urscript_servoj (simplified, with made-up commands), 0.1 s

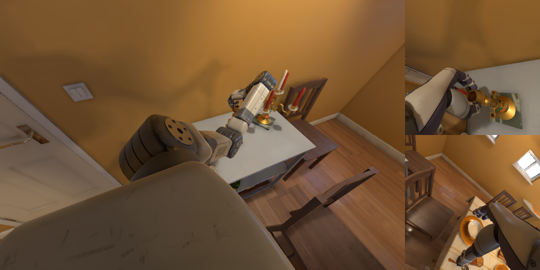R joints 56 79 -29 117 -104 86 -148, 489 -391 1320, 0 0 -100, 100 0 0, 96, tips 15 -12 123, 21 106 124, 4 106 125, -13 107 122, -28 104 102. L joints 41 18 24 68 -42 -108 75, 520 586 1074, 0 0 -100, 50 -87 0, 29, tips 15 -25 124, 24 -69 125, 6 -69 125, -10 -40 67, -21 -39 60. Torso joints 893. Base. Head 66 50. Camera 83 70 1600, 26 59 -77, 92 -40 0
right: servoj([0.9834, 1.3724, -0.5084, 2.0338, -1.8120, 1.5097, -2.5895])
right: rq_move(0)
right: set_thumb([0.015, -0.012, 0.123])
right: set_index([0.021, 0.106, 0.124])
right: set_middle([0.004, 0.106, 0.125])
right: set_ring([-0.013, 0.107, 0.122])
right: set_little([-0.028, 0.104, 0.102])
left: servoj([0.7223, 0.3119, 0.4115, 1.1926, -0.7403, -1.8829, 1.3175])
left: rq_move(178)
left: set_thumb([0.015, -0.025, 0.124])
left: set_index([0.024, -0.069, 0.125])
left: set_middle([0.006, -0.069, 0.125])
left: set_ring([-0.010, -0.040, 0.067])
left: set_little([-0.021, -0.039, 0.060])
set_torso([0.893])
set_base([0.000, 0.000, 0.0000])
set_head([1.1586, 0.8725])

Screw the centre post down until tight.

right: servoj([0.9824, 1.3727, -0.5086, 2.0316, -1.8113, 1.5082, -2.5912])
left: servoj([0.7299, 0.3115, 0.4088, 1.1800, -0.7480, -1.8874, 1.3282])
left: rq_move(174)
left: set_thumb([0.015, -0.024, 0.124])
left: set_index([0.024, -0.070, 0.125])
left: set_middle([0.006, -0.070, 0.125])
set_base([0.000, 0.000, 0.0002])
set_head([1.1575, 0.8723])
